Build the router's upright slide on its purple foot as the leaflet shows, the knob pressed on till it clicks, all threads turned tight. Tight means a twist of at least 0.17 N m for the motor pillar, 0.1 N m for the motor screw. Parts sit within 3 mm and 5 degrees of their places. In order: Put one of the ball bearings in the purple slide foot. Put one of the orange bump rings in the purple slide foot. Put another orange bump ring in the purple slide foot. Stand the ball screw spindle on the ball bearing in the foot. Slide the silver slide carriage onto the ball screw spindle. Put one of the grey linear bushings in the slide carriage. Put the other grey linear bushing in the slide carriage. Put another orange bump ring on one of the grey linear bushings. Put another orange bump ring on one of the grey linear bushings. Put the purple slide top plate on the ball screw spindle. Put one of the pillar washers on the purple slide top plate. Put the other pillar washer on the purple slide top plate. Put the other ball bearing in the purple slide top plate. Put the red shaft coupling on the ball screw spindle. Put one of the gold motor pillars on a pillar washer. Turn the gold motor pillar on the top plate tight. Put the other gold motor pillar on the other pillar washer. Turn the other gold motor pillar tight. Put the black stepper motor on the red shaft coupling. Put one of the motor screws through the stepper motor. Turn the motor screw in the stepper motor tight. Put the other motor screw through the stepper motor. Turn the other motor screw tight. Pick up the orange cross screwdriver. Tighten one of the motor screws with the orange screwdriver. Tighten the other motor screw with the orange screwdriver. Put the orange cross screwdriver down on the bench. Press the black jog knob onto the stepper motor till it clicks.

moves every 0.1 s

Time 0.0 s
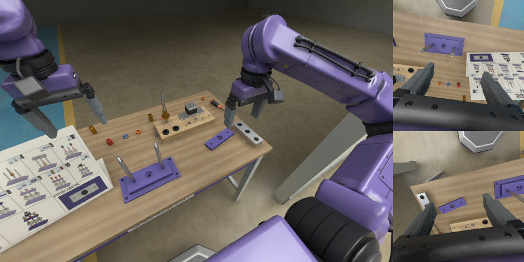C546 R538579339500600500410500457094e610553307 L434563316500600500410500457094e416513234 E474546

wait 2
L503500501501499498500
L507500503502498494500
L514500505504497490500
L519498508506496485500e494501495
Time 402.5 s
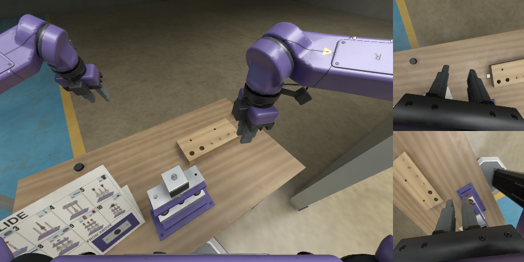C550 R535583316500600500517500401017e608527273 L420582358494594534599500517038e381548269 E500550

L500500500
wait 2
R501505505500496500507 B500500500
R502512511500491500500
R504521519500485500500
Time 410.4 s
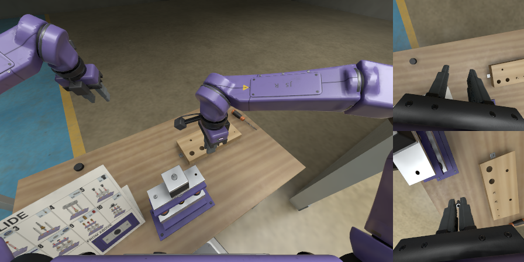C550 R513605319500600501463499593010e591533292 L420582358494594534599500517038e381548269 E500550

R474483452500474500500
R475485454500475500500
R479490461499479500500
R484496469499484500500
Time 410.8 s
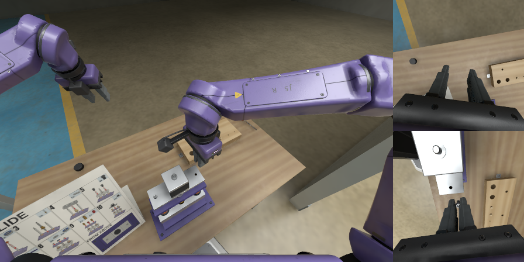C550 R505600305500600501440499580010e587530291 L420582358494594534599500517038e381548269 E500550

R490500481499490500500
R495501490
hold
hold
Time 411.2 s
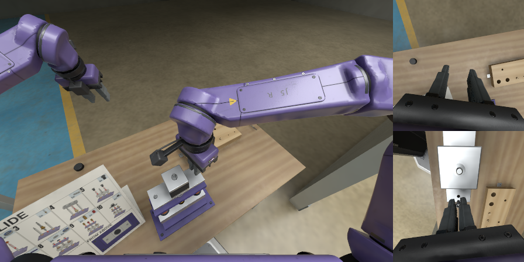C550 R503600300500600500433500574010e585529291 L420582358494594534599500517038e381548269 E500550

hold
R500503500
R499506500
R499510500
R499511499
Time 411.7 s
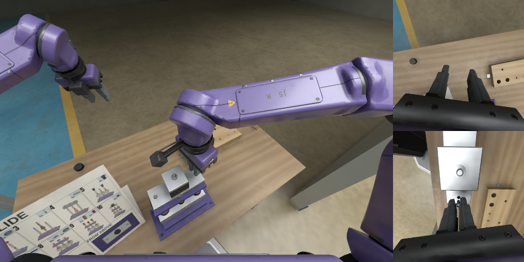C550 R502601300500600500433500574010e584530292 L420582358494594534599500517038e381548269 E500550

R499511499
R499510499
R499510500
R500510500
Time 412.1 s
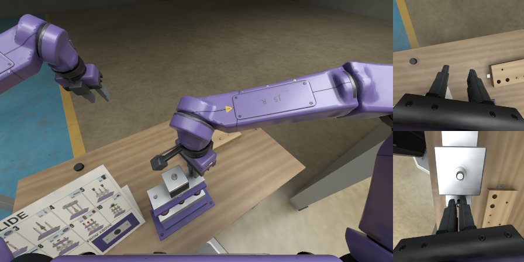C550 R502604300500600500433500574010e584531293 L420582358494594534599500517038e381548269 E500550

R500510500
R500509500
R500508500
R500507499
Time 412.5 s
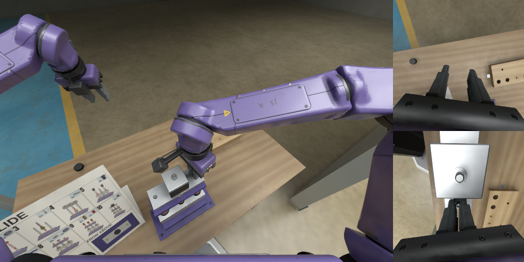C550 R502607300500600500433500574010e583532294 L420582358494594534599500517038e381548269 E500550

hold
hold
hold
R499502499500523500500
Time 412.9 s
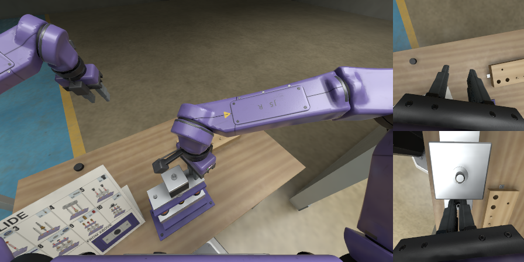C550 R502608300500600501433499574010e583532294 L420582358494594534599500517038e381548269 E500550

R499502499500546500500
R499502499500566500500
R499502499499575500500
R500502499499579501500e498494496
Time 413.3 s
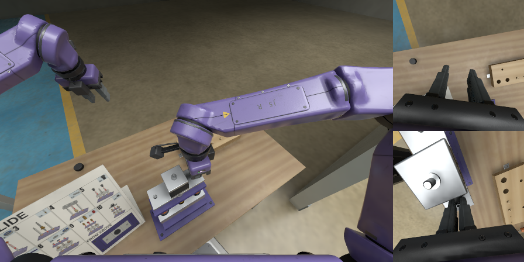C550 R502608300500600501479499598010e583531294 L420582358494594534599500517038e380548269 E500550

R500501499500580501500
R500501499500580501500
R500501499500580500500
R499501498499581500500
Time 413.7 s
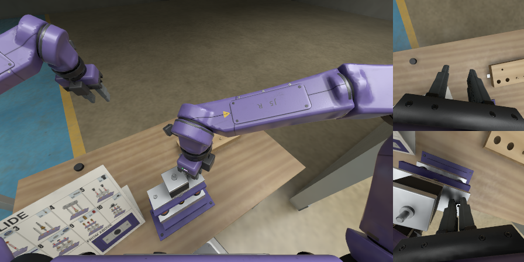C550 R502608301500600501557499582010e582529292 L420582358494594534599500517038e381548269 E500550

R499501498499581500500
R499501498500581500500
R499501498500581500500
R499500498500581500500e496491493
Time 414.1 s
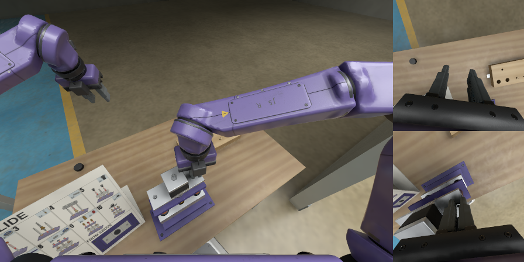C550 R502608300500600501599500513010e581527291 L420582358494594534599500517038e380548269 E500550

R499500498500581501500
R499500498500580501500
R499500498500580501500
R499500498500580501500e494489491
